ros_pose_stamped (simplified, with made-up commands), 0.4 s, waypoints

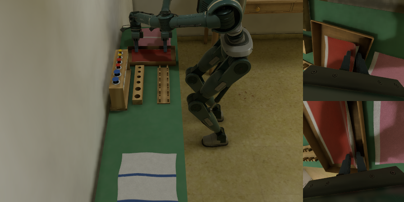R 350 -11 29, -1 32 -95, 1 -95 -32, 17. L 533 -15 29, 1 32 -95, 0 -95 -32, 17. Base. Camera 339 1666 1195, 5 -72 -69, -100 -3 -4
right_pose: {position: {x: 0.3498, y: -0.0110, z: 0.0286}, orientation: {x: -0.987, y: -0.005, z: 0.005, w: 0.163}}
right_gripper: {position: 0.0172}
left_pose: {position: {x: 0.5329, y: -0.0154, z: 0.0291}, orientation: {x: -0.987, y: 0.000, z: -0.006, w: 0.161}}
left_gripper: {position: 0.0173}
base: {forward: 0.0000, left: 0.0000, turn_left: 0.000}

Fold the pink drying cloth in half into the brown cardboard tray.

right_pose: {position: {x: 0.3494, y: -0.0216, z: 0.0633}, orientation: {x: -0.992, y: -0.005, z: 0.002, w: 0.126}}
right_gripper: {position: 0.0212}
left_pose: {position: {x: 0.5337, y: -0.0254, z: 0.0634}, orientation: {x: -0.992, y: 0.000, z: -0.007, w: 0.128}}
left_gripper: {position: 0.0213}
base: {forward: 0.0000, left: 0.0002, turn_left: 0.000}
